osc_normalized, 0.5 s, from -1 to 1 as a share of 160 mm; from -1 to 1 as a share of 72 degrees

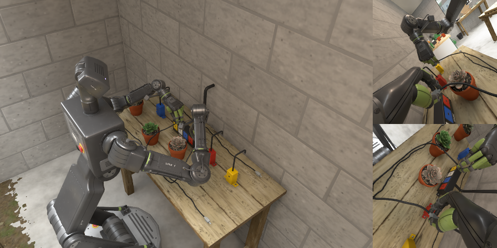R 467 -185 178, 15 -46 -87, 10 89 -45, 8, tips 15 35 124, 24 57 126, 6 59 125, -10 43 56, -22 42 51. L 470 26 178, 7 -38 -92, -7 92 -38, 8, tips 14 -35 124, 25 -56 126, 6 -59 126, -10 -43 56, -22 -42 51. Base. Camera -263 -1043 1276, 45 61 -65, 81 -59 1

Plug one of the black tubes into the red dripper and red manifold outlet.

[0.042, 0.016, -0.381, -0.133, 0.072, 0.078, 1.00, -0.001, -0.031, 0.018, 0.004, 0.017, 0.010, 0.002, 0.016, 0.012, 0.000, 0.000, 0.000, 0.000, 0.000, 0.000, 0.039, 0.007, -0.359, -0.069, 0.099, -0.184, 1.00, 0.000, 0.000, 0.000, 0.000, 0.000, 0.000, 0.000, 0.000, 0.000, 0.000, 0.000, 0.000, 0.000, 0.000, 0.000, 0.000, 0.000, 0.000]
